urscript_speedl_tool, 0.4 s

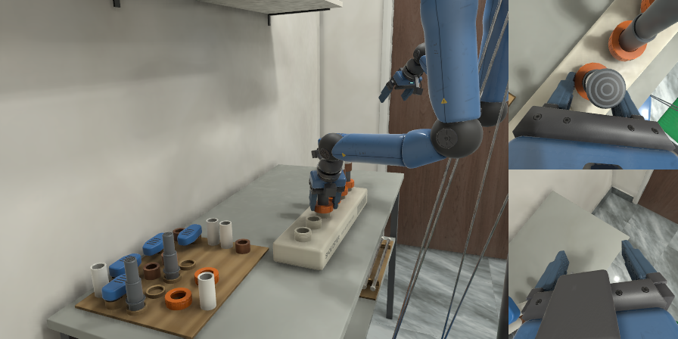R 535 172 1594, -23 71 67, 94 0 33, 94. L 191 438 1158, -3 89 45, 100 0 8, 59. Base. Camera 542, -1 27 96, 100 5 0

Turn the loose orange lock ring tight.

speedl(in_tool([0.000, 0.000, 0.000, 0.00, 0.00, 0.00]), a=5) # right
rq_move(0) # right
speedl(in_tool([0.004, -0.012, 0.006, -0.85, 0.00, 1.67]), a=5) # left
rq_move(108) # left
set_base([0.000, 0.000, 0.000])
